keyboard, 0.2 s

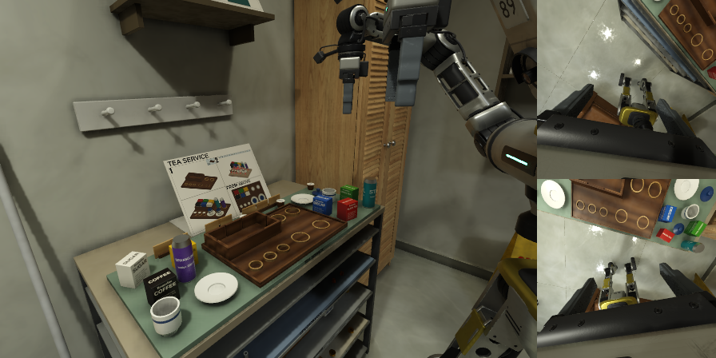R 214 53 761, 0 100 0, 30 0 96, 110. L 180 13 394, 0 100 0, 29 0 96, 110. Base. Camera 501, -1 31 95, 100 4 0

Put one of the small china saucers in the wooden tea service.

B 57 -3 -5.2
